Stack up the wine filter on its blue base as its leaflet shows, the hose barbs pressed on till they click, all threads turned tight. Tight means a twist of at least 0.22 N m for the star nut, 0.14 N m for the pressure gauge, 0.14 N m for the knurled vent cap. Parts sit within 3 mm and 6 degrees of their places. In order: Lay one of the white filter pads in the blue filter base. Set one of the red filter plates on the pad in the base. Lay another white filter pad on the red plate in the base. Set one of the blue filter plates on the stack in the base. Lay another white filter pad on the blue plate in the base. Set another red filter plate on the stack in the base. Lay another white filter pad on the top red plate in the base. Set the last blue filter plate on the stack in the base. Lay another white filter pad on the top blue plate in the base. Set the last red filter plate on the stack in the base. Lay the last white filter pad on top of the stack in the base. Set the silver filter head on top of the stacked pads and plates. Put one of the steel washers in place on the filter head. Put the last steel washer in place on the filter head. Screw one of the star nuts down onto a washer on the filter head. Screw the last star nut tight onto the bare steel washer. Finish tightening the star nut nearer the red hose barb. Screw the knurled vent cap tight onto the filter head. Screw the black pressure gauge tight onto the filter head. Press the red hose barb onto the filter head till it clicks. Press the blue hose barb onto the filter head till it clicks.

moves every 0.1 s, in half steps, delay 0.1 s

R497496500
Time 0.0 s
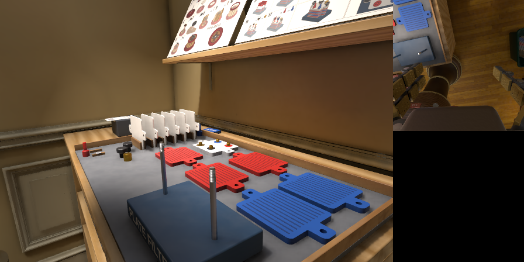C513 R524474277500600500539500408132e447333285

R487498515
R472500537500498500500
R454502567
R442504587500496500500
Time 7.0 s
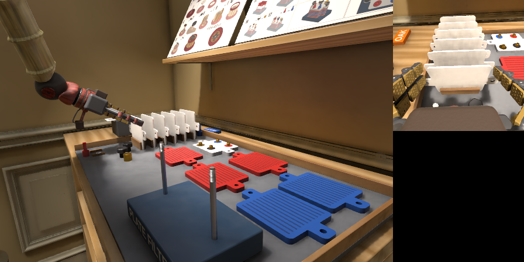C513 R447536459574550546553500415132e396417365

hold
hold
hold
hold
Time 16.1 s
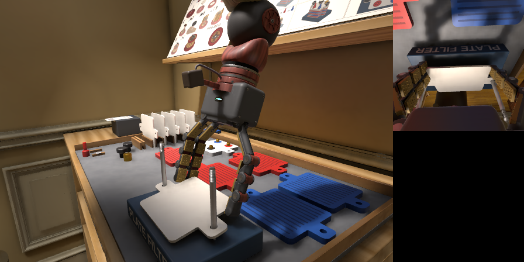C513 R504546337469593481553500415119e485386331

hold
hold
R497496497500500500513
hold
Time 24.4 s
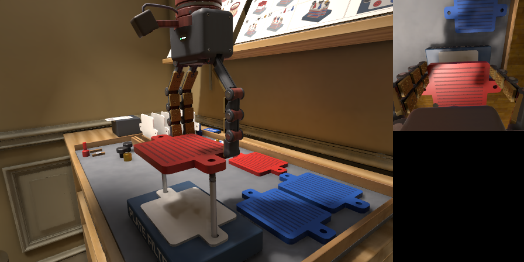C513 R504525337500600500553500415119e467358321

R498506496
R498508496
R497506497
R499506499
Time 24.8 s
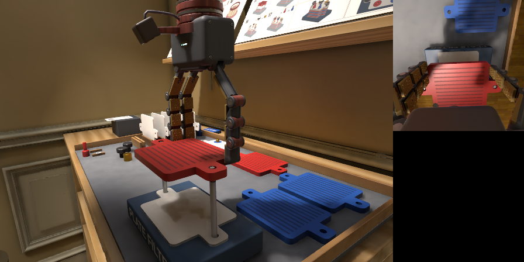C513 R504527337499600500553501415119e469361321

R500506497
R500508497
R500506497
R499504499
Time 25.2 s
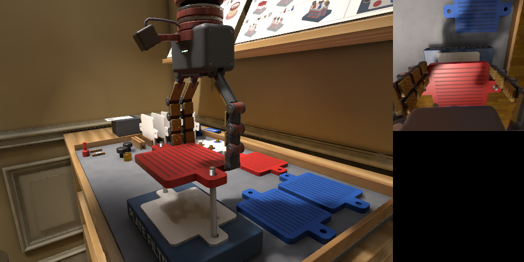C513 R504529337499600500553501415119e469362322

hold
hold
R498496496
hold
hold
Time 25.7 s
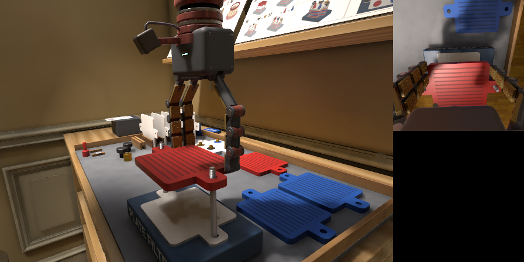C513 R504530337500600500553501415119e470363322

R500514497
R499534499
R497550497
R500554497
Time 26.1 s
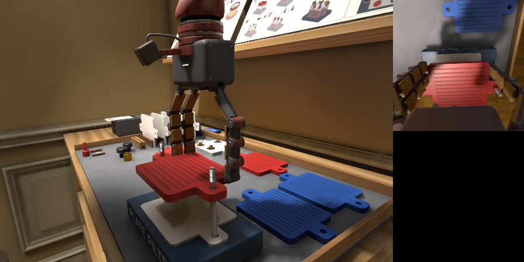C513 R504536337499600500553501415119e473368323

R498550496
R497542497
R497530497
R499522499
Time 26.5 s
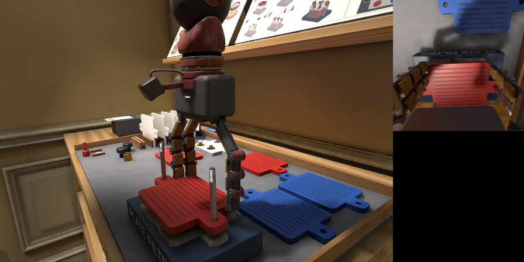C513 R504545337499600500553501415119e477375325

R500510497
R500502497
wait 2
R497496497500500500513
hold
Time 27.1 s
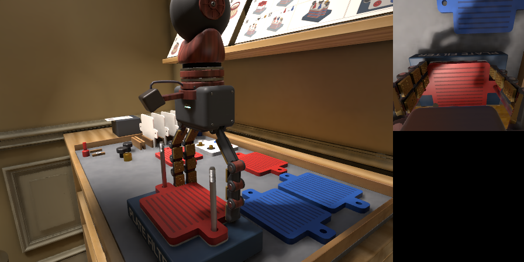C513 R504548337499600500553501415119e478378325

hold
hold
hold
R500496497
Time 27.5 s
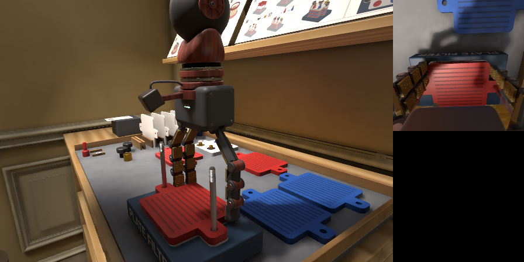C513 R504548337499600500553500415122e478378326

hold
hold
hold
hold
R503474505501500499500
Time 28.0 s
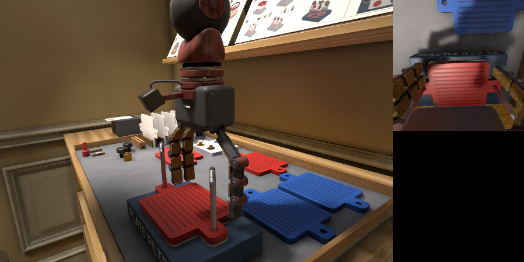C513 R504548337499600500553500415132e478378325

R503454518503500497500
R489456549506500490500
R465476576509500484500
R450486595512500481500
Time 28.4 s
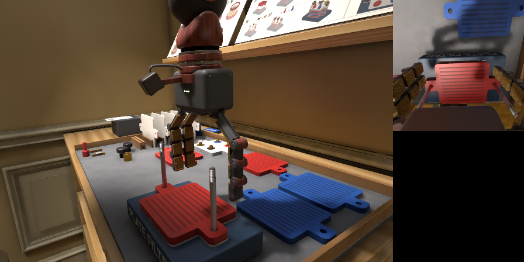C513 R504542342503600502553501415132e474372327

R448488604514500478500
R447488602516500476500
R445488604514500478500
R446486607517500478500
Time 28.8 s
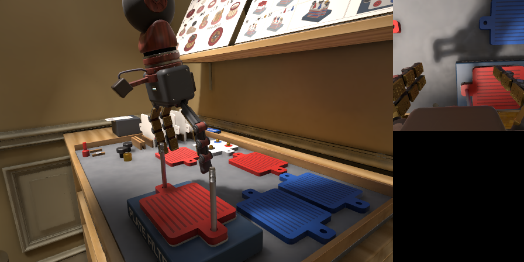C513 R494540362518598510553499415132e464370341

R447486605517500478500
R445488604517500478500
R448488604517498478500
R447488602516498479500
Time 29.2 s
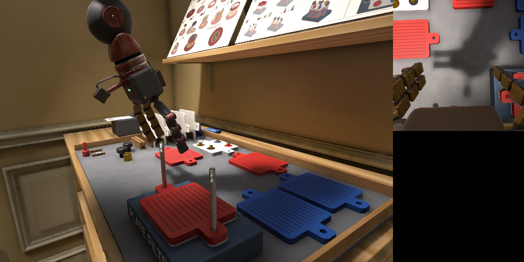C513 R482537387535591521552499415132e444372359

R447486602516498479500
R448486604516500476500
R447488602516500476500
R447488602517498478500
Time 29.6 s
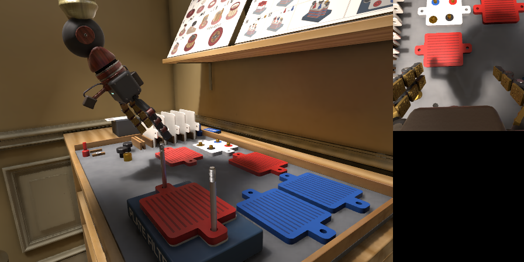C513 R473536406547583528552499415132e432375369

R447486602516498479500
R447486602516498476500
R447486602516498476500
R448488598514498478500
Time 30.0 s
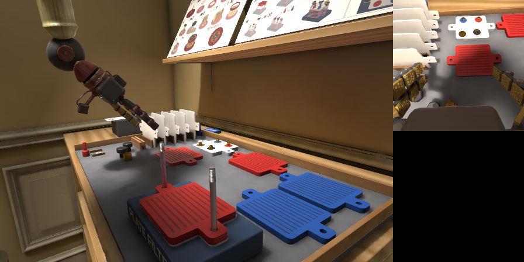C513 R461533431561570537552499415132e412385382

R449484597516500479500
R453486589514500481500
R457488579513498482500
R466490563510498485500
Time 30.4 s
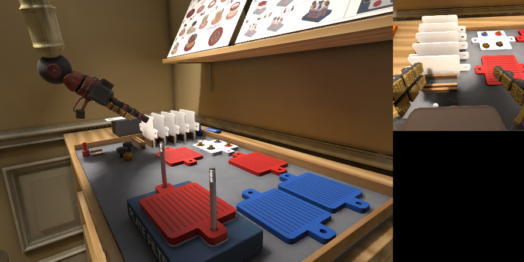C513 R453532449570558542552500415132e402392387

R474490544506498490500
R486492522504498496500
hold
R501496496
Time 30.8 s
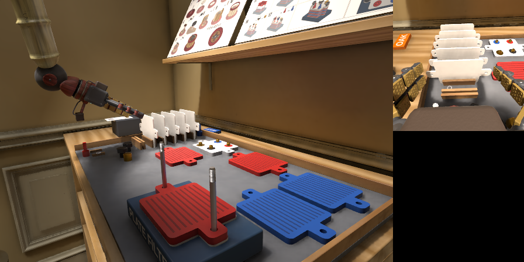C513 R447531460574550545552499415132e396398390

hold
hold
hold
R513508506
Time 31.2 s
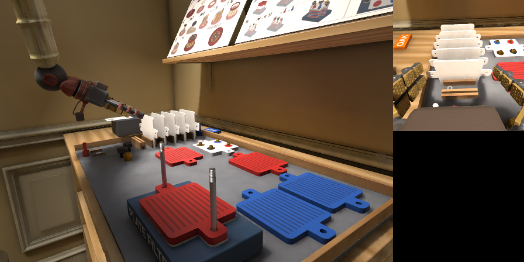C513 R448530459574550546553500415132e396398390

R526518515
R531522517
R525516514
R519510512
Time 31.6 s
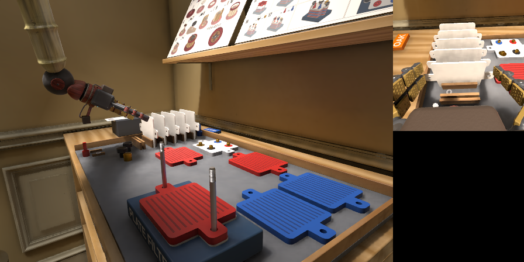C513 R452534462574550545552500415132e399402391

R516508509
R509504505
hold
hold
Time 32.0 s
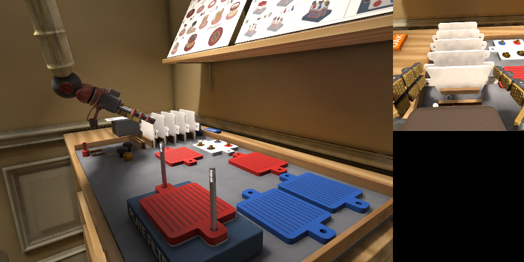C513 R456537465574550545553500415132e402405392

R500496494501500501483
hold
R500496497500500500500
hold
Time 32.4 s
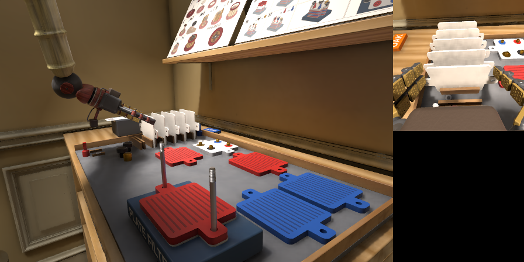C513 R456537464573550546553501415132e402405392

hold
hold
hold
hold
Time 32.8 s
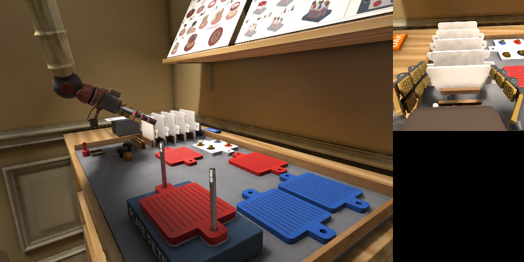C513 R456537464573550546553500415119e402405392

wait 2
R500484497
R500472497
R500460497
R501456493499500501500
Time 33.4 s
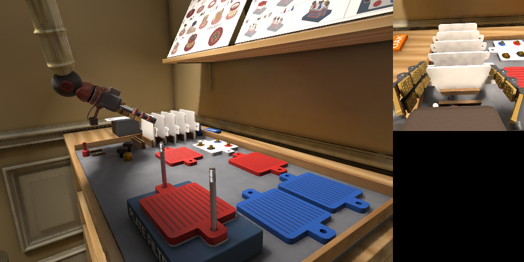C513 R456535464573550546553500415119e402403392

R512464471490500515500
R525478445482502529500
R534486426477502538500
R535488421474502541500
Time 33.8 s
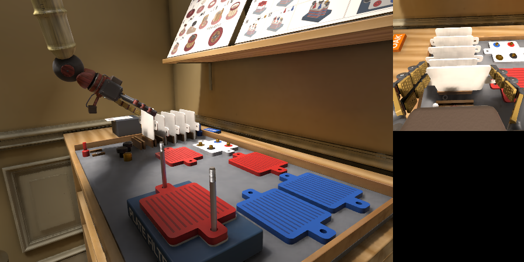C513 R459528457566563541553500415119e409386386

R535486421471502541500
R534486423473502540500
R528486429475500537500
R526488435478500534500
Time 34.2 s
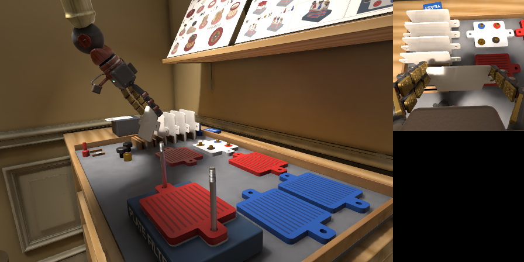C513 R465526444548583529553500415119e420375379

R522490442482500529500
R520492448484502524500
R517494454487502521500
R514494457488500519500
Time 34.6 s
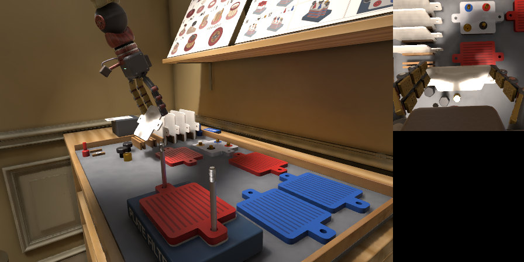C513 R470525432530594518553500415119e431366375

R513494458490500518500
R516492452487500518500
R518492446485500516500
R512492462491500510500
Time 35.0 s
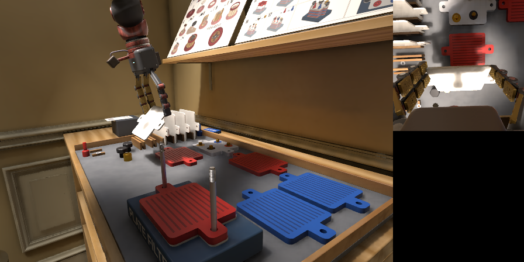C513 R474524422516598509553499415119e440363370

hold
hold
hold
hold
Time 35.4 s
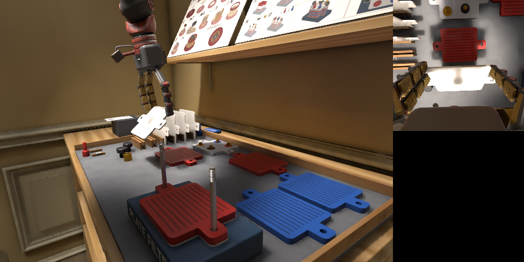C513 R475523419513599506553499415119e440363370

hold
hold
hold
R498496496
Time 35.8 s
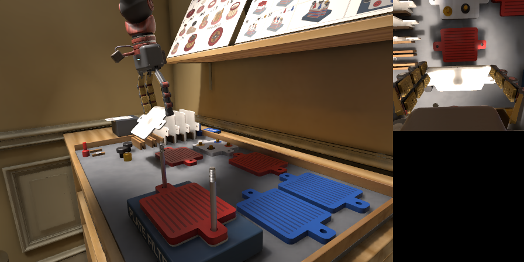C513 R475523419513599506553499415119e441363370

R498496496501500499500
R501496493504500490500
R505496488506502484500
R505494486509502481500
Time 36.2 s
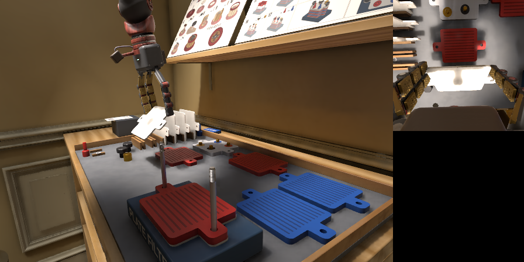C513 R475523419515599507553498415119e440363370

R504494490509500484500
R502494489508500485500
R502496489508500485500
R504496490512500487500
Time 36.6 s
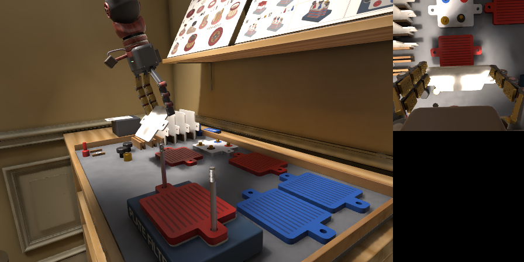C513 R476523417526596512552497414119e437361369

R505494488514498491500e501506490
R505494483515496495500
R504494480515494498500
R503496481517494499500
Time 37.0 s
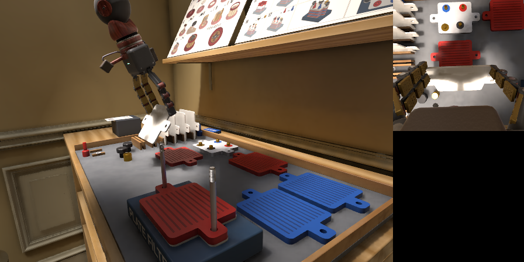C513 R477522415532592520553500415119e436361366

R502494470513496506500e510508461
R506496454505496518500
R512494441496496526500
R517492432489496530500
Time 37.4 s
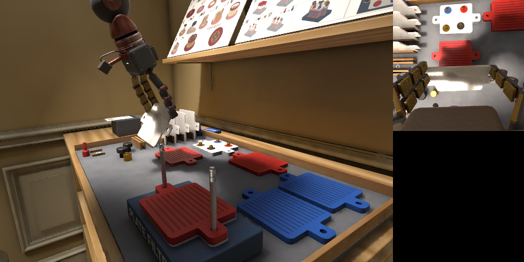C513 R478522410528591529555510417119e437362355

R518490428482498532500
R517490430475502528500e552492495
R517494430469502526500
R517494432467502525500
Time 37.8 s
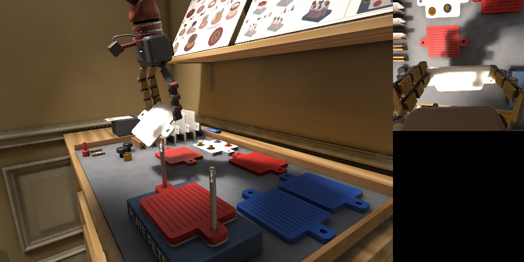C513 R482520396507598520554513417119e444361345

R514490433468500527500
R513490437472500529500
R513490440473498530500
R512492441475498531500
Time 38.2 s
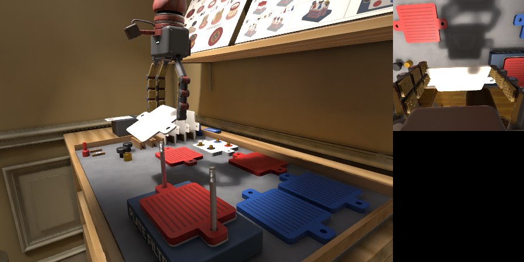C513 R485519383489599499552505415119e452362344

R512492444475498531500
R512490444475498531500
R518492441475498528500
R534498431481498521500
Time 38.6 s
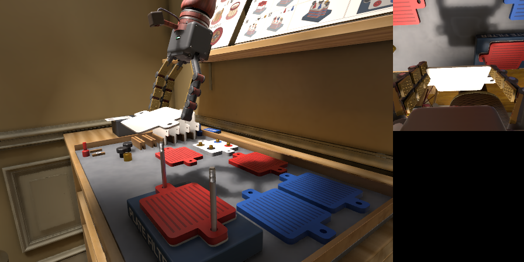C513 R488518372467593482552502415119e463368344

R552504420488498513500
R564510413
R568512414
R567512418
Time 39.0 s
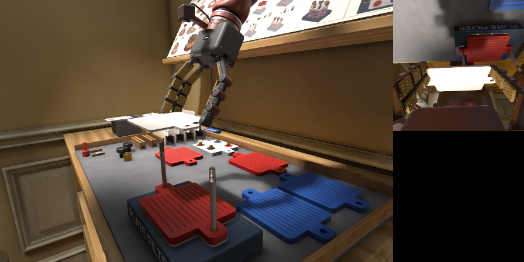C513 R498519356457586474553500415119e473375339

R561512431
R541520454
R520524475
R505516491
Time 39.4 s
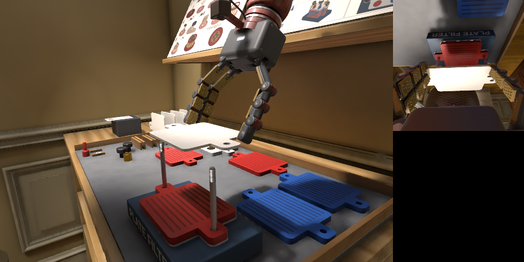C513 R510522342457586474553501415119e481380331

hold
hold
hold
R482500487
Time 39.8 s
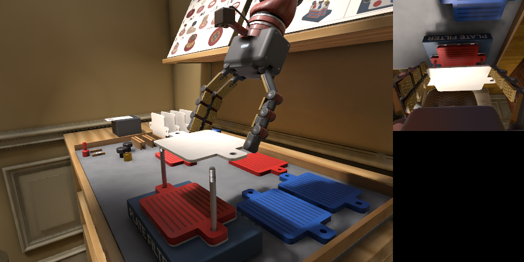C513 R511524341458586473553500415119e482381331

R469502478500502503500
R462502474
R470500479499500501500
R482500487499500501500
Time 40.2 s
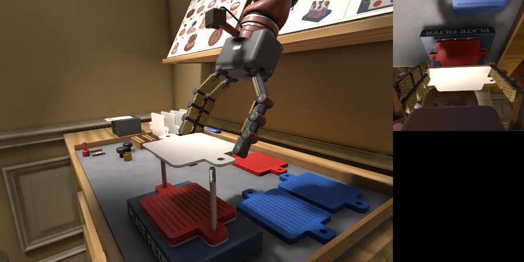C513 R506525338457586473553500415119e481380330

hold
R500498497
hold
hold
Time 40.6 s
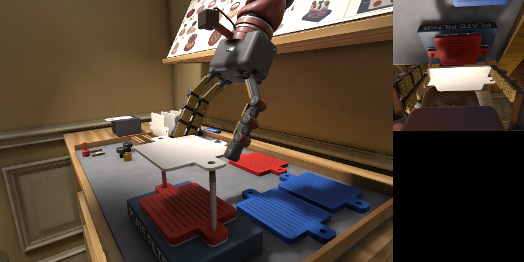C513 R504526337456586473553500415119e480380330

hold
R497496497
R497496497
hold
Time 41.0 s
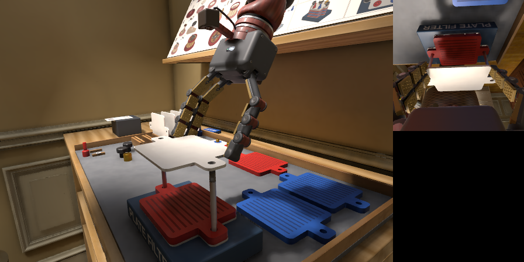C513 R504526337456586473553500415119e480379330

hold
R500500497
R500504497
R500506497
R499506499
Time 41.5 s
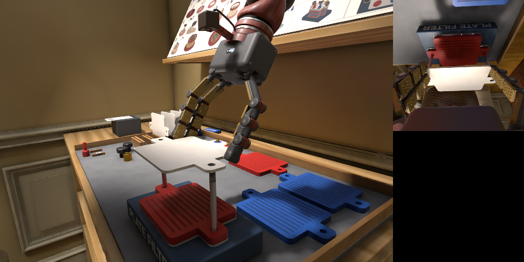C513 R504526337456586473553500415119e481380330

R497506497
R497508497
R498508496
R500508497
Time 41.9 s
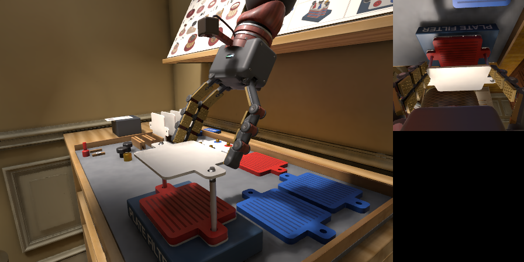C513 R504528337456586473553500415119e481381330

R500506497
R500506497
R499506499
R497508497
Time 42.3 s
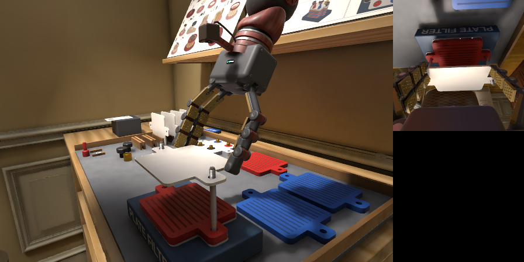C513 R504530337456586473553500415119e482383331

R497506497
R499496499
hold
hold
